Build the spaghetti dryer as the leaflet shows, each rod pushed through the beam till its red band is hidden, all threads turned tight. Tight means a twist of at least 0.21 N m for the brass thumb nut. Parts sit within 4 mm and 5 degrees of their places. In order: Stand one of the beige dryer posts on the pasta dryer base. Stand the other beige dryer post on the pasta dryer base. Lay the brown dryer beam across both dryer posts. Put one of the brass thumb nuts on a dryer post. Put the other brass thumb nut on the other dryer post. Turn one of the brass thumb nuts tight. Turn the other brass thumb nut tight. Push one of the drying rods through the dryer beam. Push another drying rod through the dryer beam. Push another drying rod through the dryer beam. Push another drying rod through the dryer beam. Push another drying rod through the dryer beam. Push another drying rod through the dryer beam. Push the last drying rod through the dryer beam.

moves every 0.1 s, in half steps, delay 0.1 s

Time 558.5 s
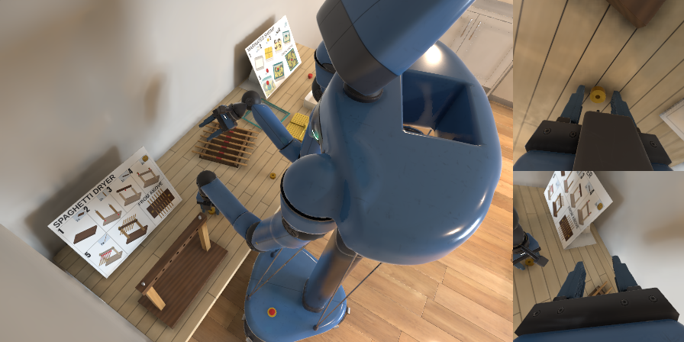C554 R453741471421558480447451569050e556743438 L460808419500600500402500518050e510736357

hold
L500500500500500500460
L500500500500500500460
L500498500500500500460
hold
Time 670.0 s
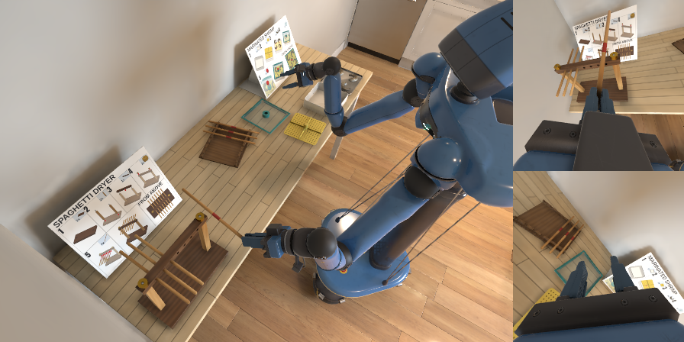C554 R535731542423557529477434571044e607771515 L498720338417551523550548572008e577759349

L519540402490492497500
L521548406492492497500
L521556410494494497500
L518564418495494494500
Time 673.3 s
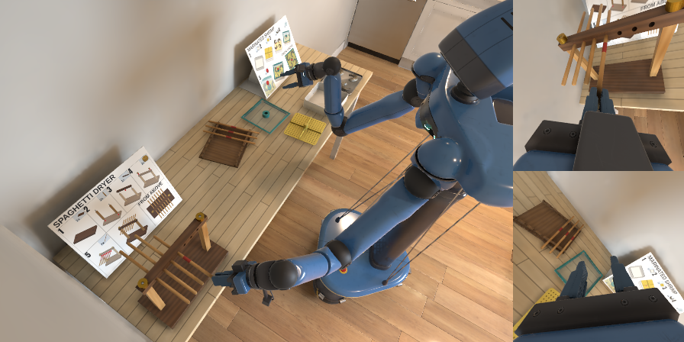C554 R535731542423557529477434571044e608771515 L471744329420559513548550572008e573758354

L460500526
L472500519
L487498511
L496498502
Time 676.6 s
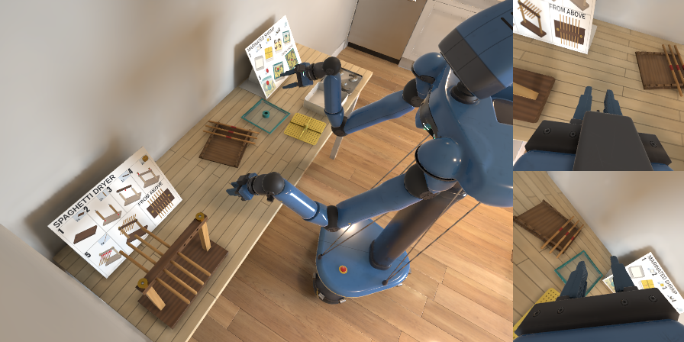C554 R535731542423557529477434571044e607771515 L483766428438570536546495589025e581775397

L514532599511496493500
L514532601511494493500
L514530601512494495500
L512530601512494495500
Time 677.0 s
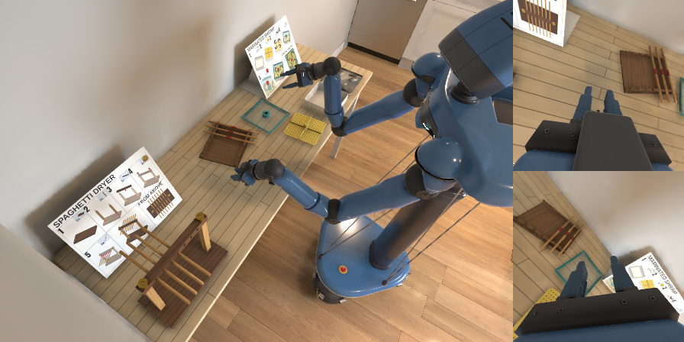C554 R535731542423557529477434571044e607771515 L485773450440569539542485590025e584776405

L512530601512492495500
L514528601510492497500
L516528599510492497500
L516528599510492497500
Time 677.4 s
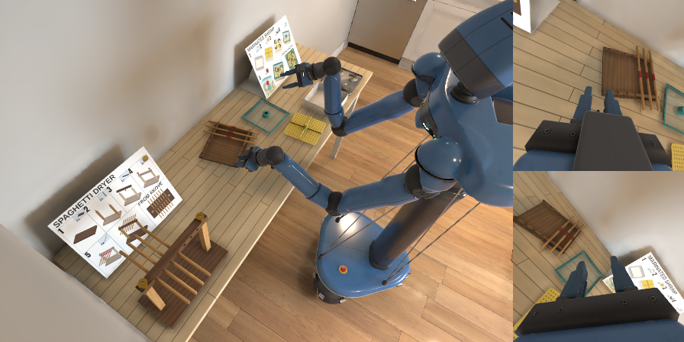C554 R535731542423557529477434571044e607771515 L488779470439569540536478591025e587775414

L518526601510492497500
L522526600510492499500
L524528598510492501500
L525528596510492501500
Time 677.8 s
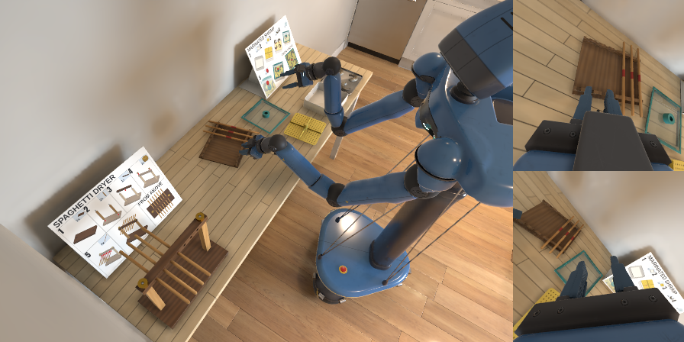C554 R535731542423557529477434571044e607771515 L493787495437566541529470591025e590774423

L529530592508494501500
L530532581508496501500
L524532560506498501500
L516528537
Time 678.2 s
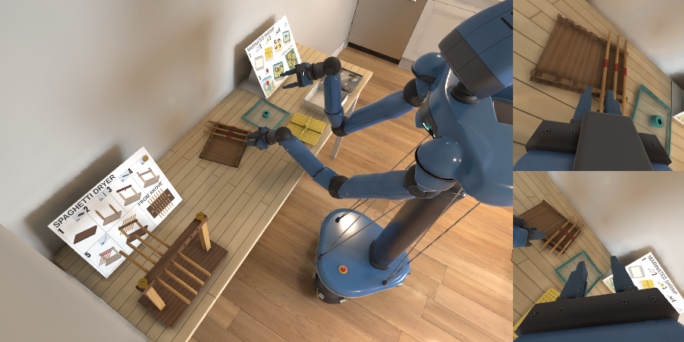C554 R535731542423557529477434571044e607771515 L499794511435563543526466590025e593772431

L508518517
hold
hold
hold
L501518506502500500500
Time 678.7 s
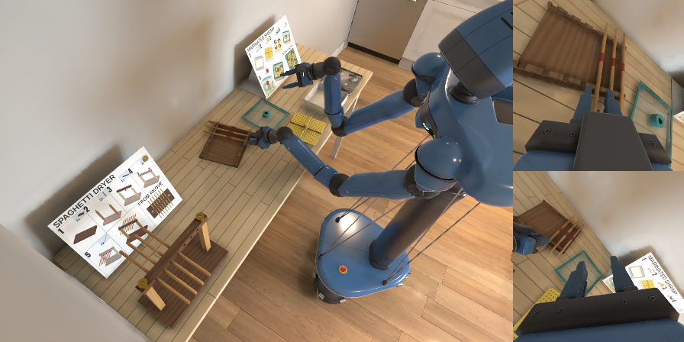C554 R535731542423557529477434571044e607771515 L499795512435563543527466590025e593771432

L501536512
L503538512
L503530510500502502500
L503518506
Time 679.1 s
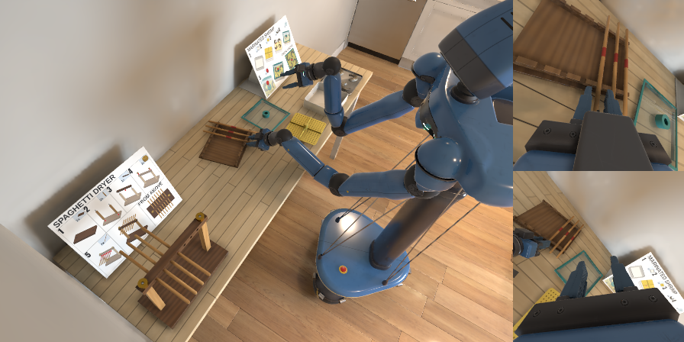C554 R535731542423557529477434571044e607771515 L499802514435563543527465590025e593771432

L502506502500500500500
hold
L500498500500500500474
hold
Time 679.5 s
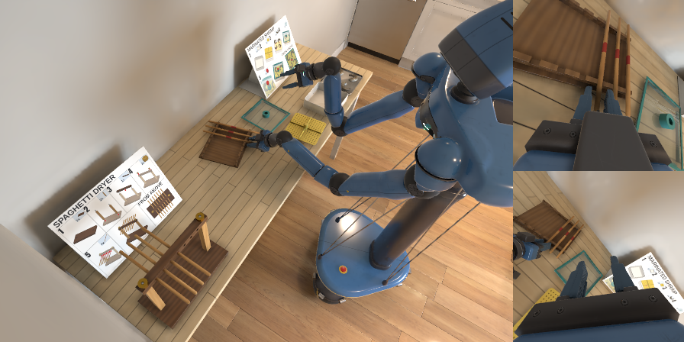C554 R535731542423557529477434571044e607771515 L500804515435562544527465590025e594771432

hold
hold
hold
hold
hold
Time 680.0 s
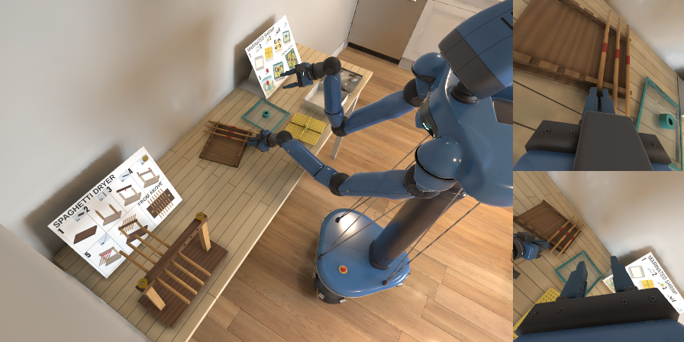C554 R535731542423557529477434571044e607771515 L499804515435563544527465590008e593771432

hold
L500486500
L500472496
L490462479500498498500
L482460458500496496500
L476450438500496496500
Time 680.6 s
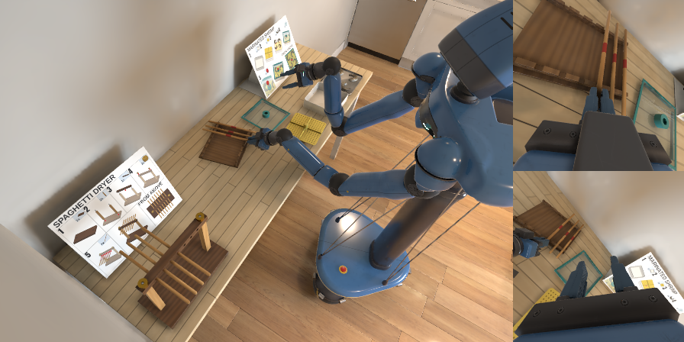C554 R535731542423557529477434571044e607771515 L497796510436564543525465590008e592771431

L471442424498498496500
L474436420498500496500
L478436418500500496500
L484436415
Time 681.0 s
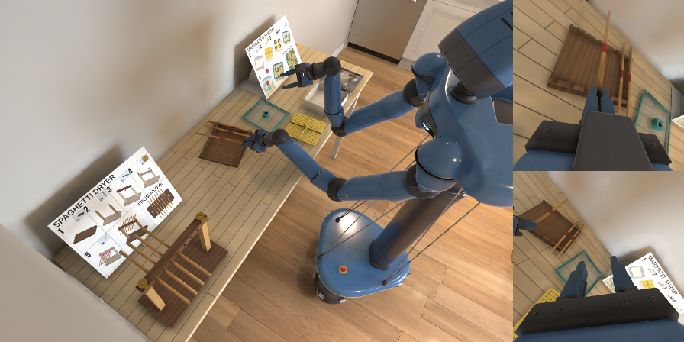C554 R535731542423557529477434571044e607771515 L492783493437566542524465591008e589773424

L488436415498502498500
L492438414498506500500
L496438414498506502500
L500438414496506502500
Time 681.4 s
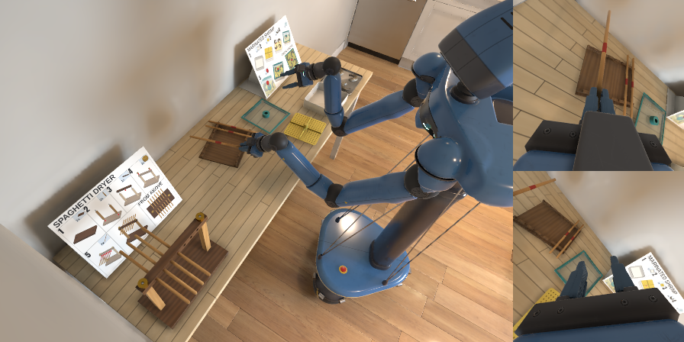C554 R535731542423557528477434571044e608771515 L490769474439566543527466590008e586773417

L504438413494508505500
L505440411495508507500
L507442411495508507500
L509442409495508509500
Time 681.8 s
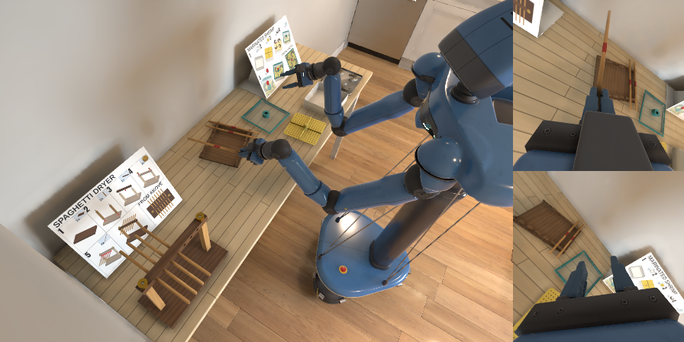C554 R535731542423557529477434571044e608771515 L491757457439565544533470590008e582773409

L509444409493508511500
L511446408491508513500
L511446407489508513500
L509448405489508515500
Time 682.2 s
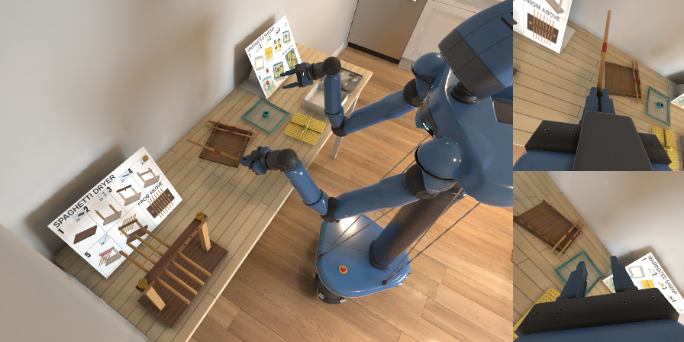C554 R535731542423557529477434571044e608771515 L494744434435562544542480589008e578772400

L509450405488506517500
L509452405486504517500
L511454403485504515500
L510458401483504516500
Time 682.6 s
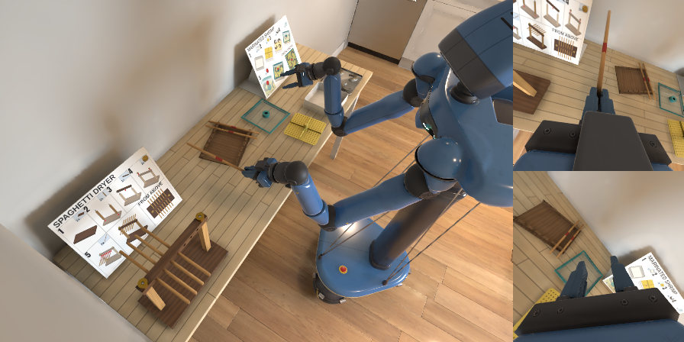C554 R535731542423557529477434571044e608771515 L496733413430558541547494588008e575770389

L510458399482504518500
L510462399482502518500
L510466397481502516500
L510470397481500514500
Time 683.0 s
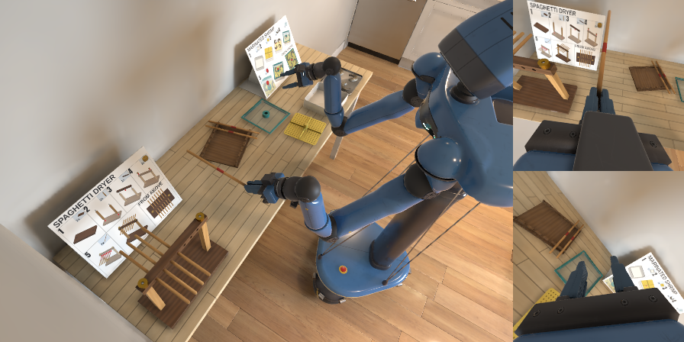C554 R535731542423557528477434571044e608771515 L498726393424554536549511587008e573767376

L510474395479500514500
L512480394479500512500
L512486392479498510500
L512494392481498508500
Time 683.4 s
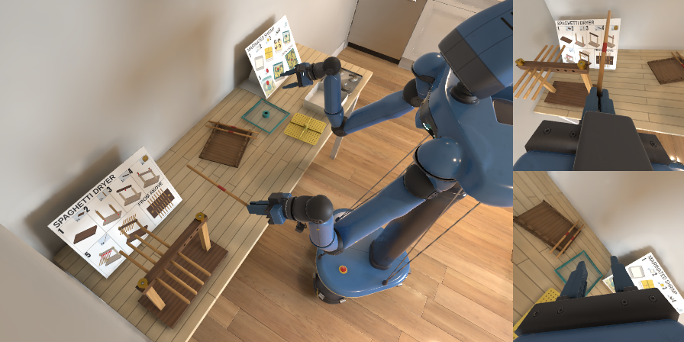C554 R535731542423557528477434571044e608771515 L501721369419552528547529583008e575765363

L514502392480498506500
L516514394482498504500
L516524396484498502500
L516534400486500499500
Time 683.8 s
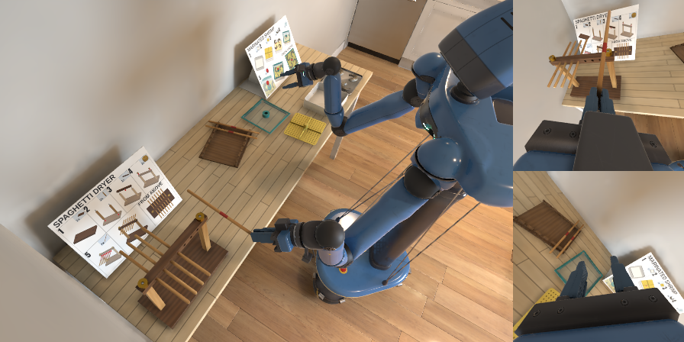C554 R535731542423557529477434571044e608771515 L504723343417552519545543578008e581764352

L517542402486500499500
L517552408488498497500
L514558414489498495500
L505562429493498495500
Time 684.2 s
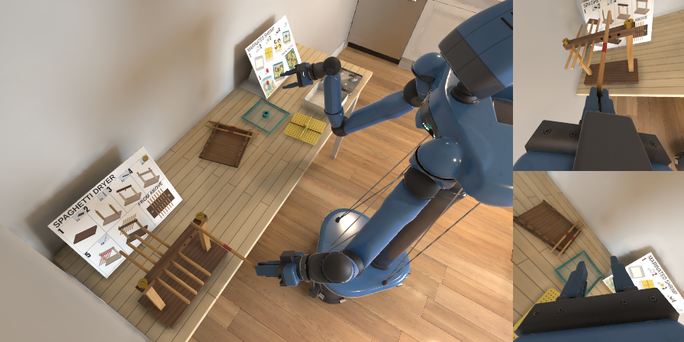C554 R535731542423557529477434571044e607771515 L507733324418555515546549574008e589767346

L495560448495498494500
L482540480
L473516507498500498500
L481502512
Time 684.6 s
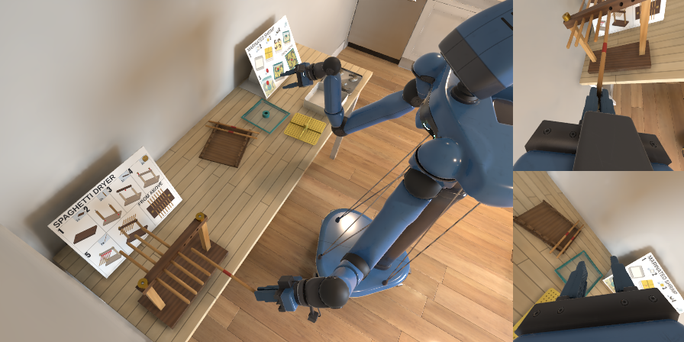C554 R535731542423557529477434571044e608771515 L505744316420558513548550573008e590768347

L495498507
hold
hold
hold
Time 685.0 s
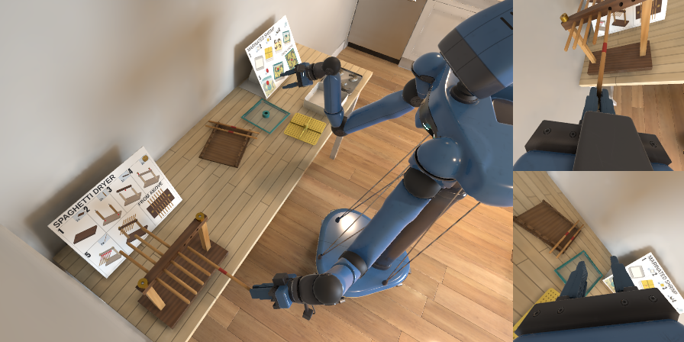C554 R535731542423557529477434571044e607771515 L503744317420558513548550572008e590768347

hold
L493498507
L487498511
L485498511
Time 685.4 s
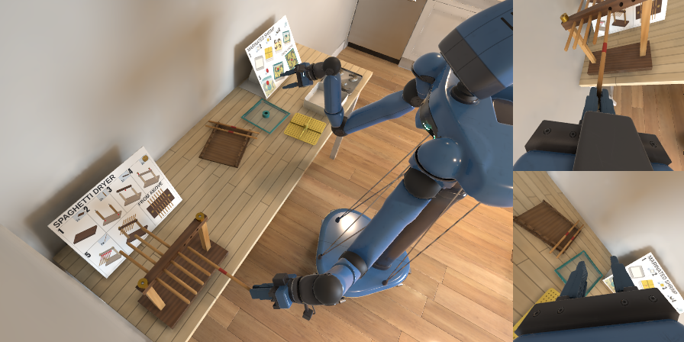C554 R535731542423557529477434571044e608771515 L502743318420558513548550572008e589768348

L485500510
L485500510
L487500509
L493498507
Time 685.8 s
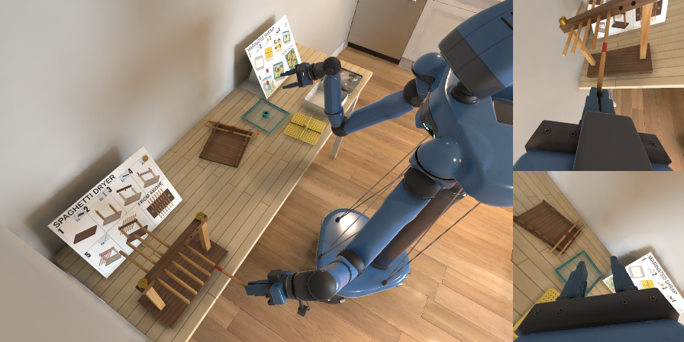C554 R535731542423557529477434571044e608771515 L499744320420558513548550572008e587767349

L498498502
hold
hold
L483500512
